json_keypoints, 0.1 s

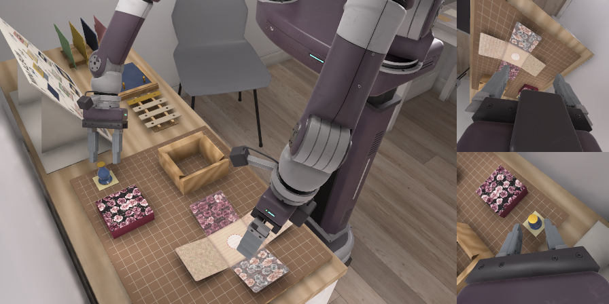R 622 -117 70, 36 49 -79, 80 -60 -1, 46. L 487 320 196, 15 -19 -97, 93 37 7, 94. Base. Camera 763 594 743, -42 -59 -69, -83 56 3
{"right": {"points": [578.5, -176.5, 165.0, 595.7, -97.4, 70.5, 648.3, -137.3, 69.7]}, "left": {"points": [469.0, 343.0, 312.3, 540.0, 341.0, 200.0, 434.3, 299.0, 191.8]}, "base": [0.0, 0.0, 0.000]}

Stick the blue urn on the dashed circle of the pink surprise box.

{"right": {"points": [586.2, -167.6, 147.7, 603.9, -88.5, 53.2, 656.4, -128.5, 52.6]}, "left": {"points": [469.1, 343.1, 312.2, 540.0, 341.0, 199.9, 434.3, 299.1, 191.8]}, "base": [0.1, 0.1, 0.000]}
